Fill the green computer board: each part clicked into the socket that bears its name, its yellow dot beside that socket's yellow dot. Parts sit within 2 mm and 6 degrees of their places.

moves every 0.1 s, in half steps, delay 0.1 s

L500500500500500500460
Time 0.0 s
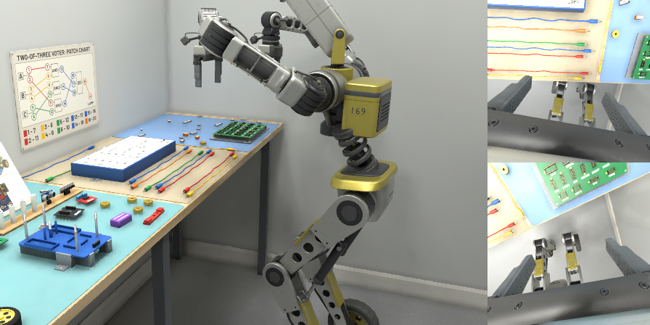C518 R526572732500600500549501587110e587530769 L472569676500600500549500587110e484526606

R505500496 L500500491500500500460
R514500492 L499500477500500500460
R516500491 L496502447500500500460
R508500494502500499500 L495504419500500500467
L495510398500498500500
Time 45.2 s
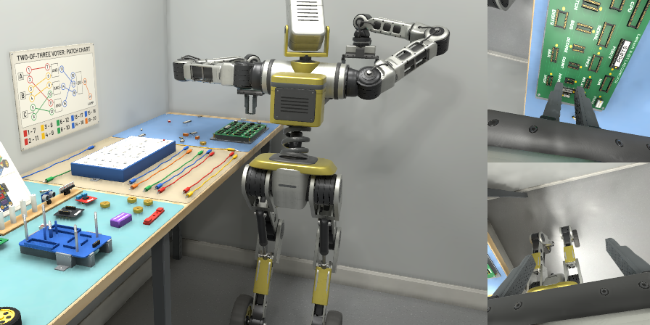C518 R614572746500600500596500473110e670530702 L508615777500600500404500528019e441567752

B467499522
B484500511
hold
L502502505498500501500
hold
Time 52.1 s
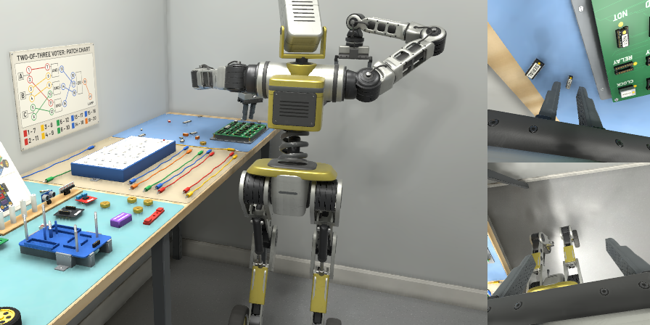C518 R606572736500600500598500479110e665530697 L507629813489598514421500439026e460575757

hold
L500500500487500490495
L501502497477500482493
L502510499479500483500
L500520500489500490497
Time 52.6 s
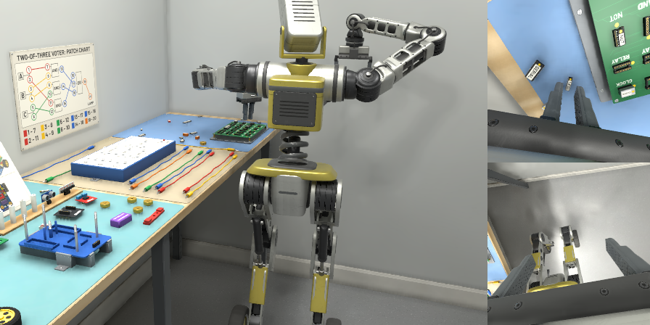C518 R606572736500600500598500479110e665530697 L508630813497600504420500440019e461576757

L500520500
L500516500
L500510500
L500506500
L500504500
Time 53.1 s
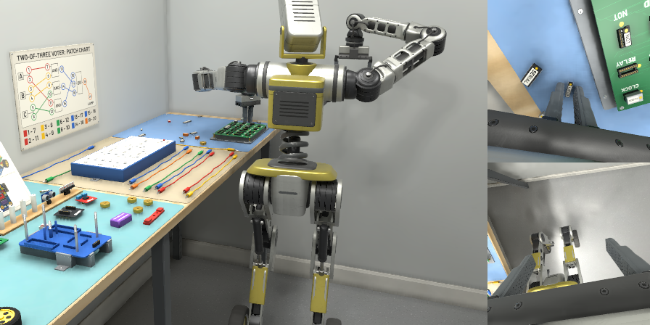C518 R606572736500600500598500479110e665530697 L508634813500600501420501440016e461578757

L500502500498500501500
L500500500498500501484
hold
hold
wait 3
L499482498500502500500
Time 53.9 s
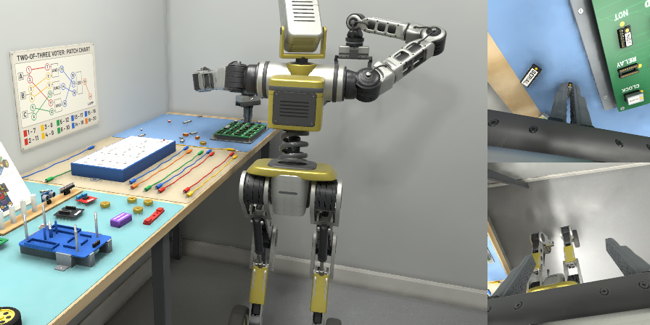C518 R606572736500600500598500479110e665530697 L508634813500600500420500440007e462578757

L498460496500510500500
L499434487500540500500
L496420476500572500500e480462494
L494420457500590500500e467460484
L492430438500596500500
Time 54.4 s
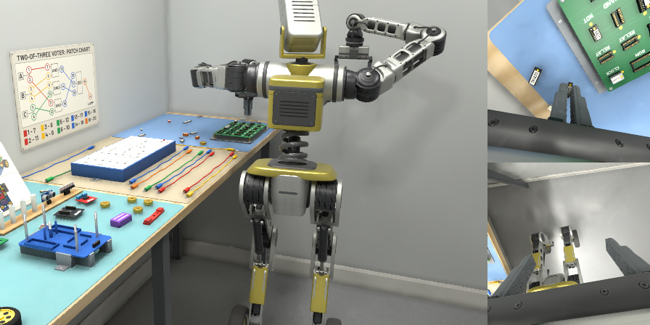C518 R606572736500600500598500479110e665530697 L507621810500600500407500464007e459572757

L491444423498598501500
L487456416498598501500
L488468412498598501500
L489474409497598499500
L490480406497598499500
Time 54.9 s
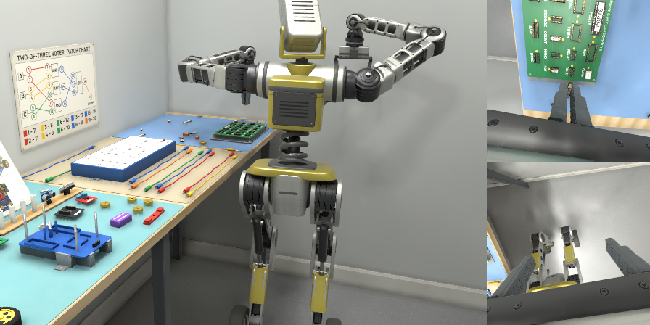C518 R606572736500600500598500479110e665530697 L504607790500600501414499551007e447567749

L489484404498598501500
L488490403498598501500
L487492405498596501500
L488496412497590499500
L489498420497580499500
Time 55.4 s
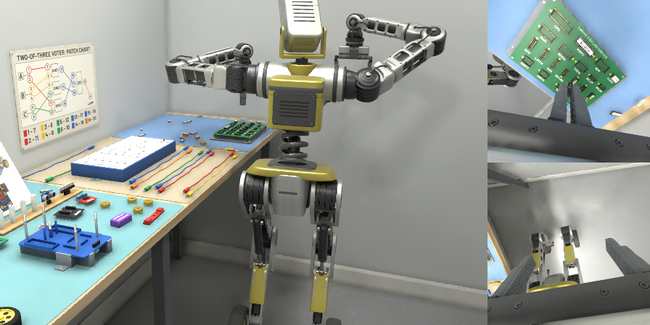C518 R606572736500600500598500479110e665530697 L501603765499600501487499599007e437566737

L493500440497558499500
L496500460500536500500
L498500481500518500500
hold
hold
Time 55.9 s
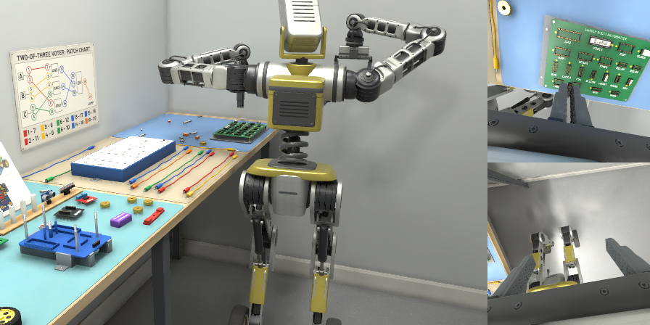C518 R606572736500600500598500479110e665530697 L499603751500600501534500594007e432566730

hold
hold
B499500500
B490500504
B475500509
B461499514
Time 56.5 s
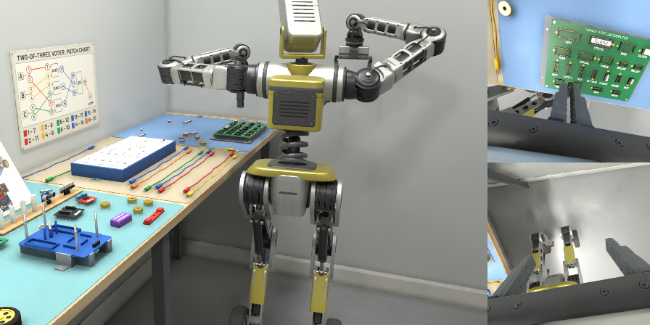C518 R606572735500600500598500479110e665530696 L499603750500600500534500594007e432566729

B456499516
B462500515
B476500509
hold
hold
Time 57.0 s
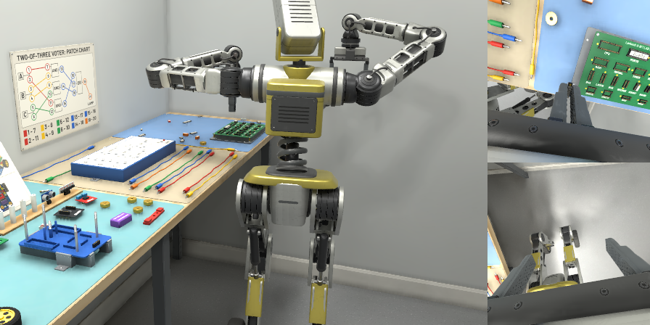C518 R599571718501600500599500484110e660530683 L491603728500600501529499596007e425566704

hold
hold
hold
hold
L505500515
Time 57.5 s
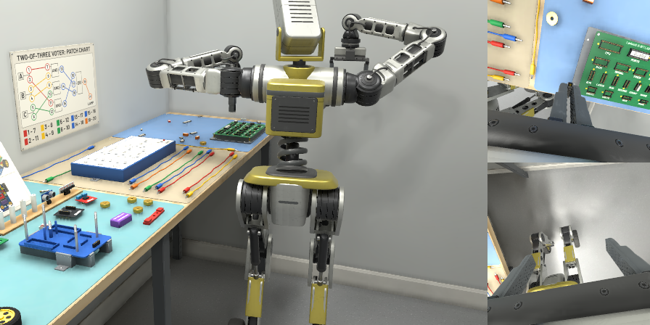C518 R599572719500600500599500484110e660530683 L491603728500600500529500596007e426566705

L512502532
L520510557500502500500
L526520574
L527538578500502500500
L523556568
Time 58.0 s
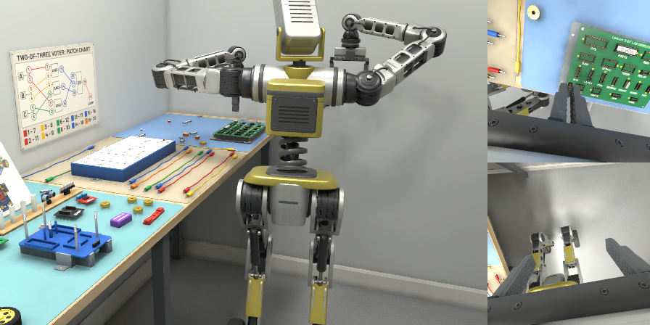C518 R599572719500600500599500484110e660530683 L495605739500600500530500595007e431568713

L516572547502502499500
L508576529
L504560514
L502538504
L500518500
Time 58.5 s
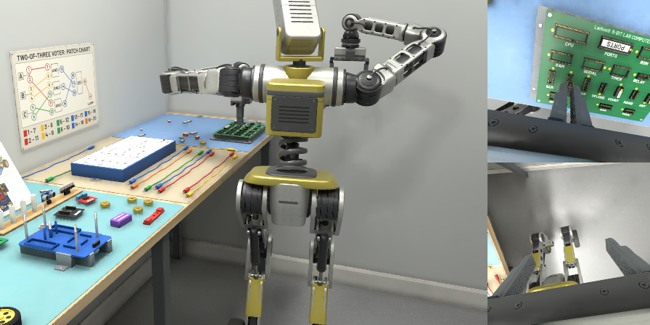C518 R599572719500600500599500484110e660530683 L499622751500600500531500595007e435574718

hold
L500500500
hold
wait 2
L500508500
L502516499
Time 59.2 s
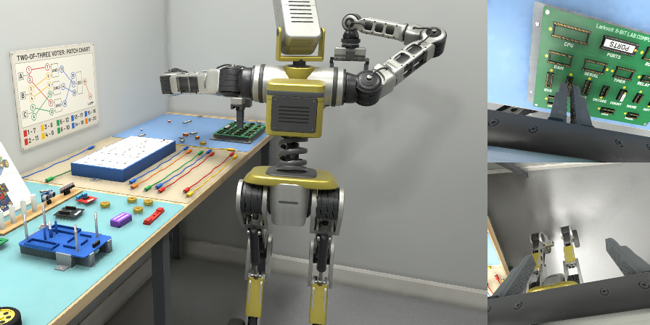C518 R599572719500600500599500484110e660530683 L499624751500600500531499595007e435575718

L502516499
L502512499
L500510500
L500508500
L500508500
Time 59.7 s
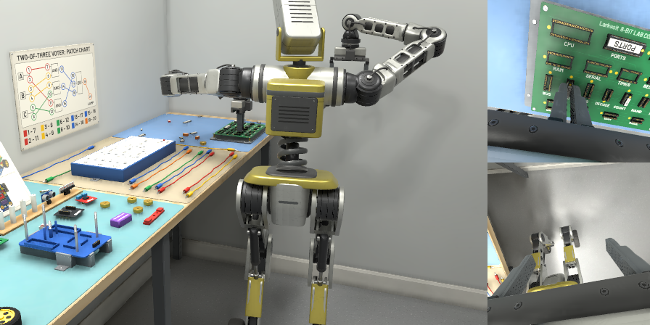C518 R599572719500600500599500484110e660530683 L500628751500600500531500595007e435576718

L500506500
L500504500
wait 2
L500512500
L500520500
L500526500
L500530500
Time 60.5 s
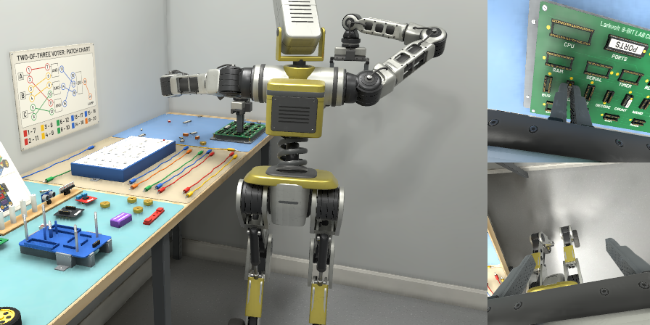C518 R599572719500600500599500484110e660530683 L499628751500600501531499595007e435577717

L500532500
L500530500
L500518500
L500506500
L500500500
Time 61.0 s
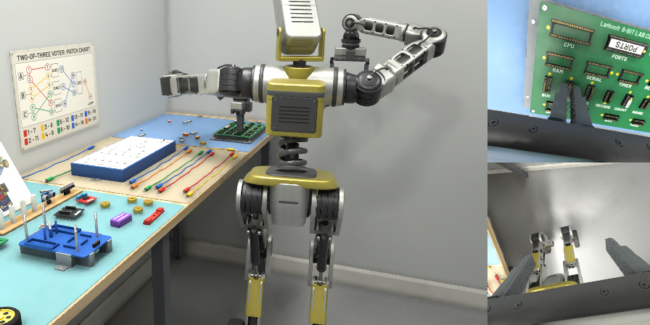C518 R599572719500600500599500484110e660530683 L499628751500600501531499595007e435577717

L500496500
Le501490502
hold
hold
hold
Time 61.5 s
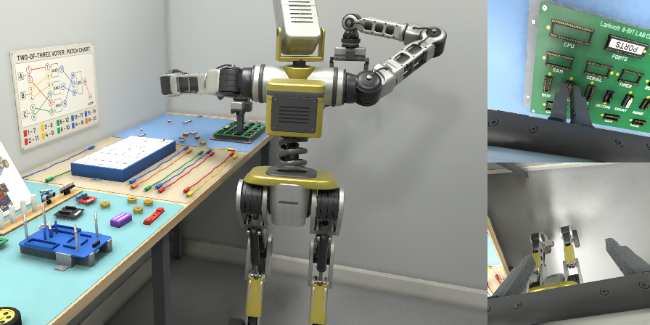C518 R599572719500600500599500484110e660530683 L499628751500600500531500595007e435576718

L500500500
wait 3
L500500500500500500510
L500500500500500500507
hold
hold
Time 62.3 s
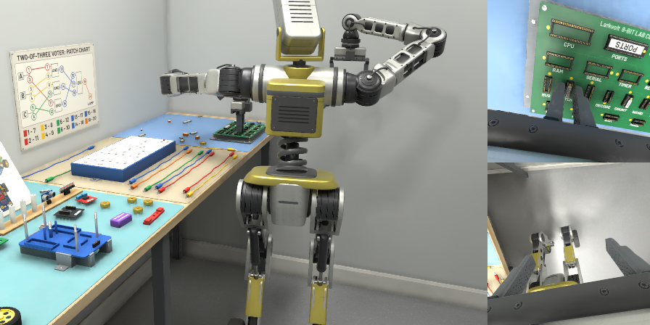C518 R599572719500600500599500484110e660530683 L499628751500600501531499595014e435576717

L500494500
L500476500500502500500
L488462497500510500521
L456460484500528500500
L423470475500546500500
L396484467500560500500
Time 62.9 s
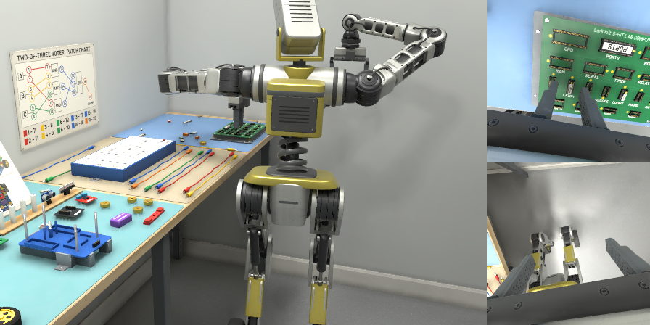C518 R599572719500600500599500484110e660530683 L495622749500600501540499592035e432573714

L382494460498568501500
L379498457499572503500
L379502457501574502500
L378504460500574500500
L382514460498572501500e491472395
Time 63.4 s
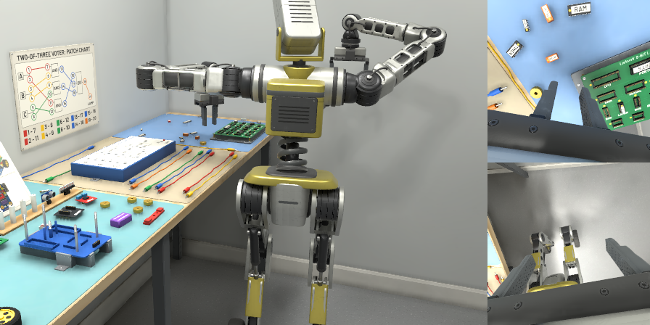C518 R599572719500600500599500484110e660530683 L465620739500600501586499552035e419564684

L398530466499568503500
L423540475501556502500
L459540485499536503500
L485530496500518500500
L497516499500506500500
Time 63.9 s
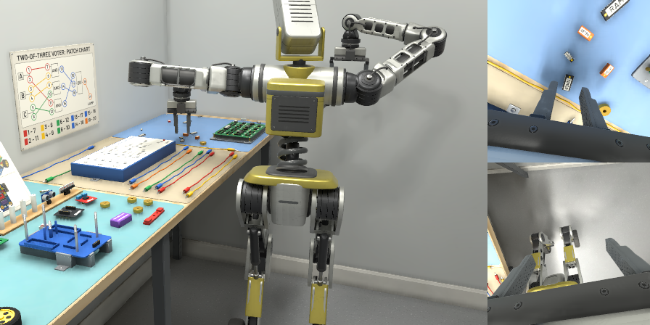C518 R599572719500600500599500484110e660530683 L442627731500600500600500501035e418559665

hold
hold
hold
L502510499500500500492
L504520498500500500489
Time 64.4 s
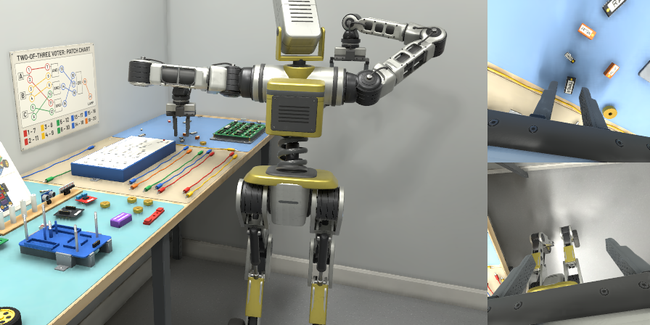C518 R599572719500600500599500484110e660530683 L442629731500600501600500499035e418559665

L504522498
L502516499
L500510500
L500506500
hold
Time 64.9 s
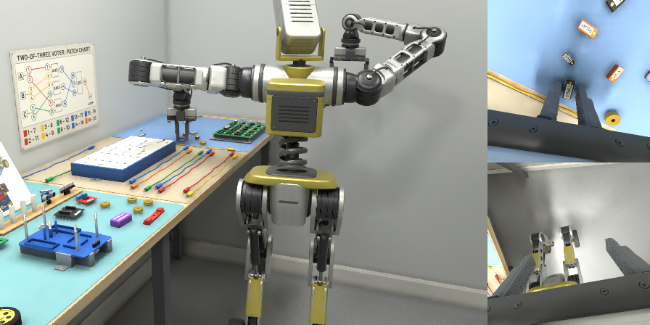C518 R599572719500600500599500484110e660530683 L442634731500600500600500499024e418559666

hold
L500500500500500500476
hold
hold
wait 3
L500482500500496500500
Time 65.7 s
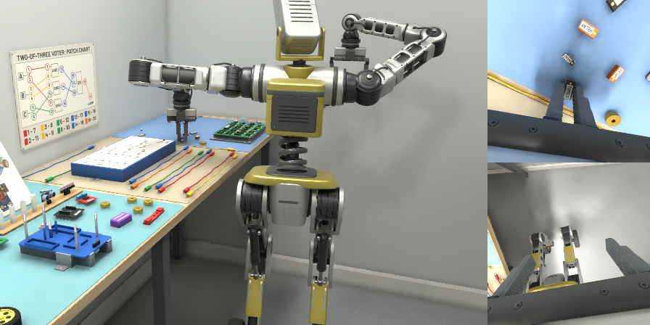C518 R599572719500600500599500484110e660530683 L442634731500600500600500499015e418559666

L503462503500488500500
L517446514500460500500
L536442528500430500500
L553456540500412500500
L563472549499406498500
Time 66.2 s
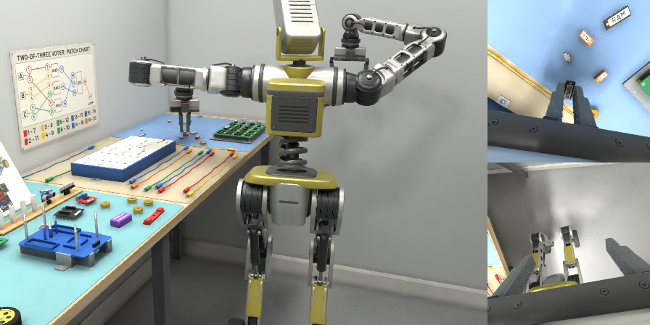C518 R599572719500600500599500484110e660530683 L446624734500600501596500527015e418559668

L567486554499402498500
L567494554500402500500
L567498554500402500500
L569500553502402499500
L569500553502402499500
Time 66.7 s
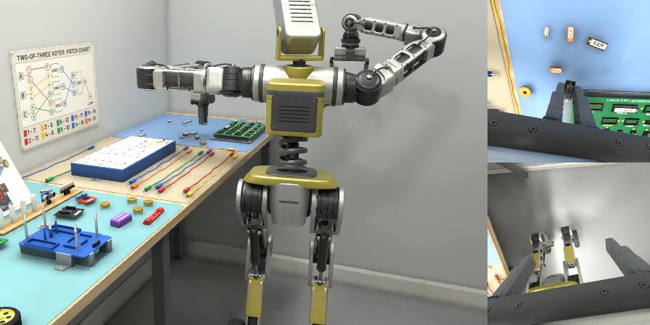C518 R599572719500600500599500484110e660530683 L463619748500600500540500592015e420566690

L567500554500402500500e536518582
L567500554500402500500
L568500555502402499500
L569500553502402499500
L568502551500404500500
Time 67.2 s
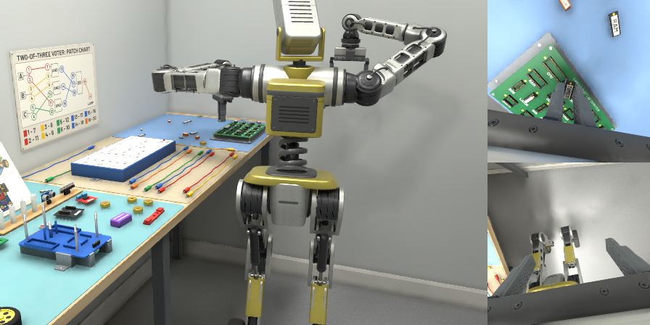C518 R599572719500600500599500484110e660530683 L482620762500600500453500588015e430572712

L560506548500414500500
L550510539500426500500
L533518525502450499500
L516522512502474499500
L504516505500490500500
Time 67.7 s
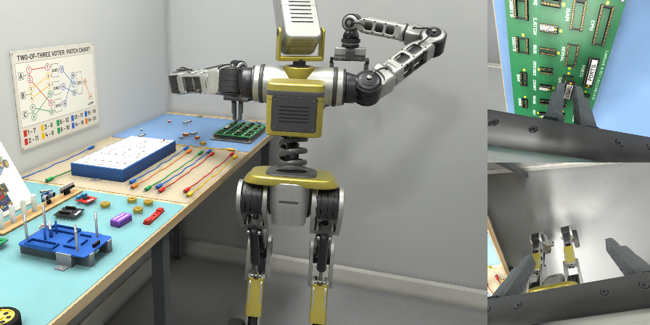C518 R599572719500600500599500484110e660530683 L496622773500600500407500536015e443575726

L501506502
hold
hold
L500508500
L498516501
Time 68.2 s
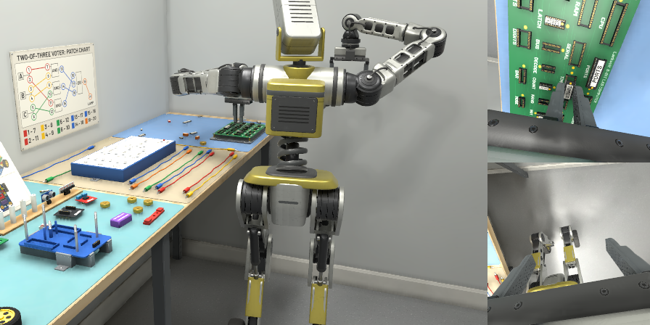C518 R599572719500600500599500484110e660530683 L497624774500600500405500532015e444576726

L498516501
L500512500
L499510498
L499508498
L500508500
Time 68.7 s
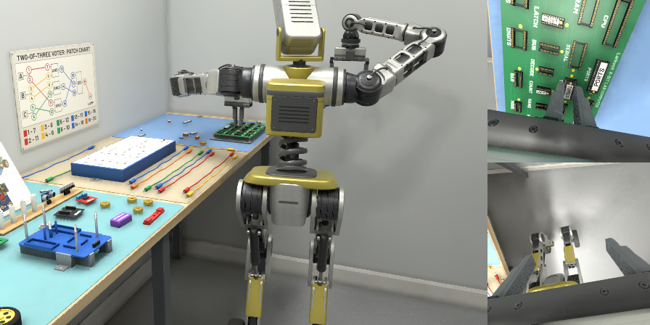C518 R599572719500600500599500484110e660530683 L497628774500600500405500532015e444578726

L500506500
L500506500
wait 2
L500516500
L500526500
L500534500
L500540500
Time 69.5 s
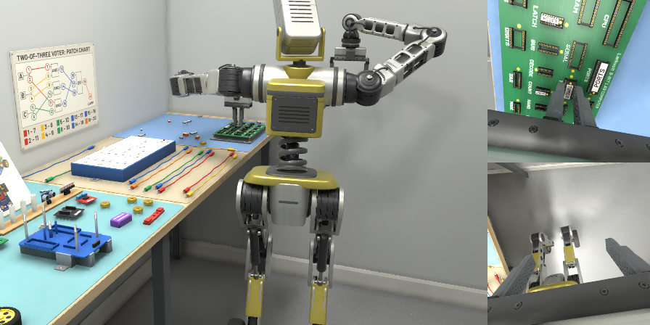C518 R599572719500600500599500484110e660530683 L497628774500600501405500532015e443578725

L500542500
L500538500
L500524500
L500510500
L500502500
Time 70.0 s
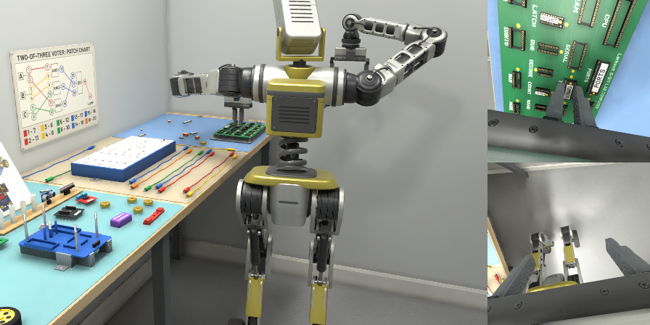C518 R599572718500600500599500484110e660530683 L497628774500600501405500532015e443578725

L500498500
L500496500
hold
hold
L500500500500500500500
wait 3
L500500500500500500510
